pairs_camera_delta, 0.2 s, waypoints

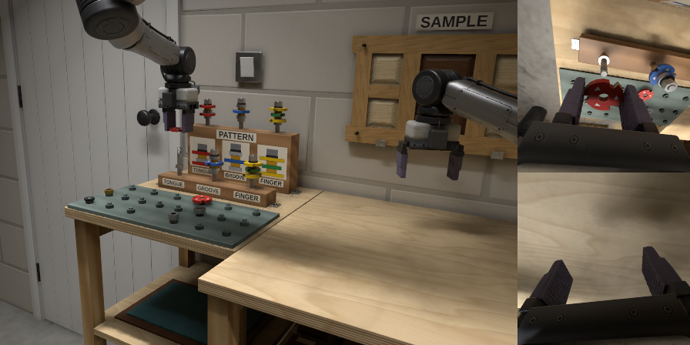R 353 -2 880, -3 97 24, 100 5 -7, 94. L -215 -123 1135, -3 97 23, 88 13 -45, 48. Base. Camera 325, 3 -97 -24

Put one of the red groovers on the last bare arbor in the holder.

R: position x=+0 y=+0 z=+0 | L: position x=-1 y=+35 z=+9 grip=-9 | base forward=+0 left=+0 turn_left=+0.0
